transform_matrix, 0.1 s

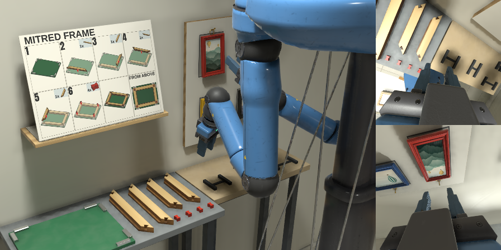R 445 -7 465, 93 1 37, -1 100 0, 40. L 385 152 190, 33 -7 -94, 29 -94 17, 36. Camera -835 1064 946, 75 -52 -40, -56 -83 1
right matrix: 0.366 -0.012 0.931 0.445 0.008 1.000 0.010 -0.007 -0.931 0.004 0.366 0.465; gripper: 0.040
left matrix: 0.897 0.294 0.332 0.385 0.333 -0.941 -0.067 0.152 0.292 0.170 -0.941 0.190; gripper: 0.036

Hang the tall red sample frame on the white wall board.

done
